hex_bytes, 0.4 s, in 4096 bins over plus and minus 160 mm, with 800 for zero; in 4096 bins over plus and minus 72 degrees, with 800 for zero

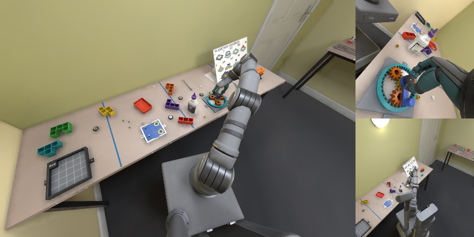R 255 518 540, 0 100 1, -97 0 -22, 24, tips 13 21 105, 20 56 106, 6 58 106. Base. Camera 587, 0 82 57, 100 0 0

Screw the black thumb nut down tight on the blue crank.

8017F8804803803AE2EB080A8217F77FA7C97FB8007E47FD800800800
